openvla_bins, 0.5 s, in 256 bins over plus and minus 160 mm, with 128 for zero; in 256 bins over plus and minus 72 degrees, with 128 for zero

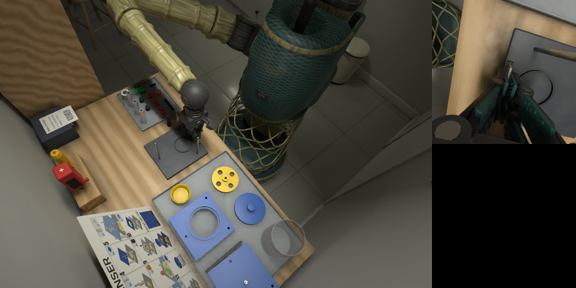R -84 -42 951, -8 47 88, -79 51 -35, 2. Camera 879, 9 -47 -88

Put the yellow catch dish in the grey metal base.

129 126 124 128 128 128 35
